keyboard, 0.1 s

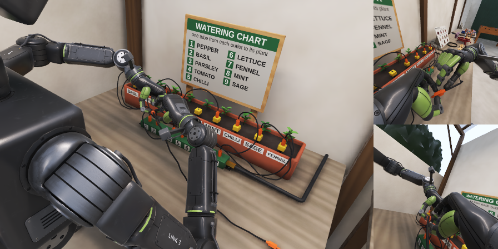R -62 433 718, -54 58 60, -17 -78 60, 17, tips 15 24 124, 15 69 125, 7 43 74, -10 40 66, -21 39 60. L -71 460 736, 10 75 -65, -99 -1 -16, 6, tips 17 -27 107, 20 -51 108, 7 -45 62, -10 -43 56, -22 -41 51. Base. Camera 664, 4 56 83, 100 -8 0

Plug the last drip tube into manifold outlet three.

R> a3 f3 w2 i1 e1 j2 x5 thumb 0 1 0 index 0 -2 0 L> x6
